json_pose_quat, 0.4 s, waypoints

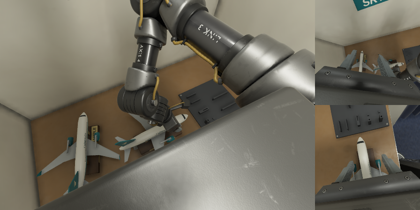R 305 -196 187, 3 -42 -91, -100 -5 0, 80. L 485 18 637, 50 5 -87, -37 -89 -26, 62. Base. Head -26 61. Camera 109 -28 764, 44 -21 -87, -44 -90 0
{"right": {"position": [0.305, -0.196, 0.187], "rotation": [0.147, 0.709, -0.672, 0.158], "gripper": 0.080}, "left": {"position": [0.485, 0.018, 0.637], "rotation": [0.082, -0.942, 0.216, -0.245], "gripper": 0.062}, "base": [0.000, 0.000, 0.000], "head": [-0.450, 1.059]}

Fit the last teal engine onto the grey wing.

{"right": {"position": [0.323, -0.204, 0.209], "rotation": [0.148, 0.709, -0.672, 0.158]}, "left": {"position": [0.485, 0.017, 0.638]}}
